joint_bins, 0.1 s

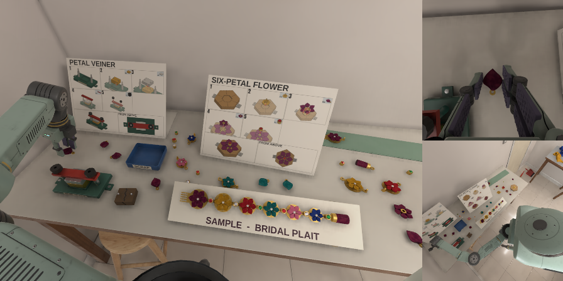R joints -54 94 91 70 106 84 -73, 876 274 62, 22 30 -93, 82 -57 1, 32. Torso joints 617. Base. Camera 231 -32 569, 66 -28 -70, -39 -92 0

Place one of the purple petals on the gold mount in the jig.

125 133 125 140 125 134 119 64 128 128 128 128
